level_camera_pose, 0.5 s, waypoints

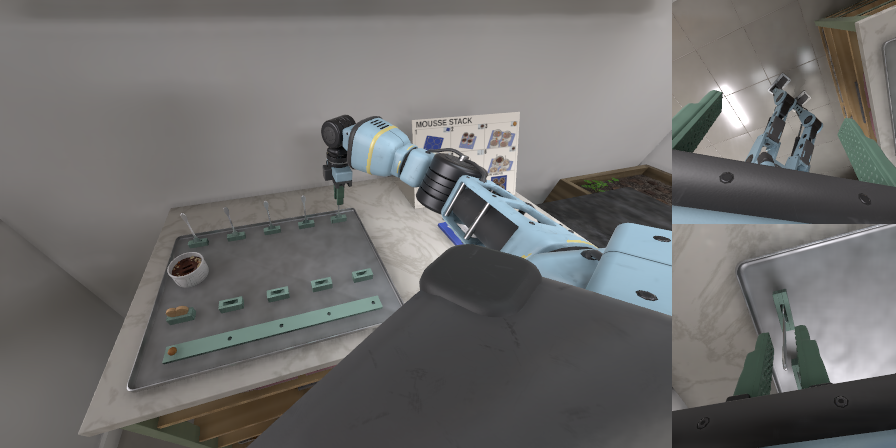R 9 438 609, 0 100 0, 25 0 -97, 22. L -395 202 -126, 0 100 -1, 36 1 93, 110. Base. Head -39 42. Camera 537, 0 67 74, 100 0 0
R502610402500600500525500403022 L401550219500600499536501593110 B500500500 E500500

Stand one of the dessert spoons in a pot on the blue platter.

R502610402500600500525500403000 L401551219
